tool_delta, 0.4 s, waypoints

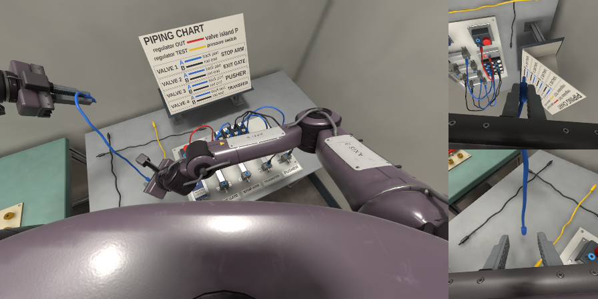R -247 534 173, -67 70 25, 35 0 94, 43. L -386 330 336, 50 72 49, -36 -34 87, 11. Base. Head 0 62. Camera 1565, 0 88 47, 100 0 0

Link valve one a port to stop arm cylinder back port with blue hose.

R462499560504493505500 L500500500500500500489 B500500500 E499500
